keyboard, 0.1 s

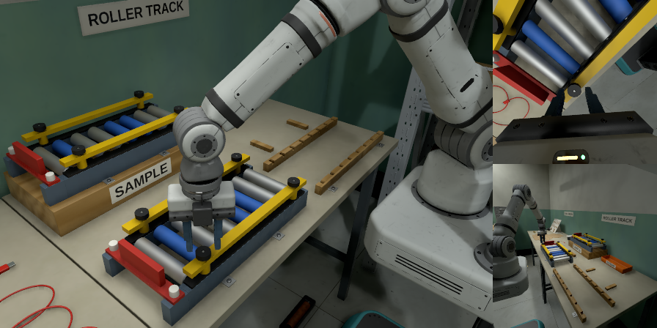R -67 496 527, 0 100 0, 99 0 14, 40. Base. Camera 622, 1 52 85, 100 -2 0

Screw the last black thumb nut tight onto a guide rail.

> d6 r21 w12
